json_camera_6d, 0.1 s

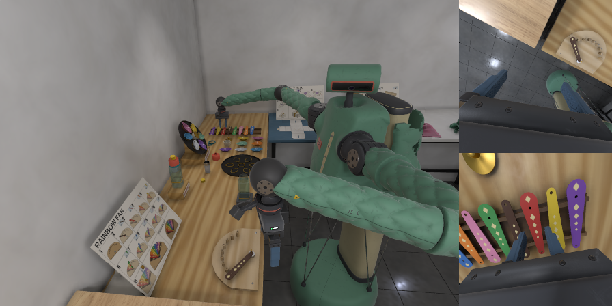R -53 -227 2268, 7 88 47, -99 0 16, 38. L 104 237 707, 7 88 47, -9 -47 88, 110. Base. Camera 934, -7 -88 -47
{"right": {"position": [-0.053, -0.227, 2.268], "rotation": [-0.140, 0.479, -0.867, -0.988, -0.004, 0.157], "gripper": 0.038}, "left": {"position": [0.104, 0.237, 0.707], "rotation": [-0.993, 0.107, -0.046, -0.090, -0.466, 0.880], "gripper": 0.110}, "base": [0.000, 0.000, 0.000]}

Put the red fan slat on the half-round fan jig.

{"right": {"position": [-0.053, -0.226, 2.266], "rotation": [-0.139, 0.479, -0.867, -0.988, -0.004, 0.157], "gripper": 0.038}, "left": {"position": [0.105, 0.237, 0.707], "rotation": [-0.993, 0.106, -0.046, -0.091, -0.467, 0.880], "gripper": 0.110}, "base": [0.000, 0.000, 0.000]}
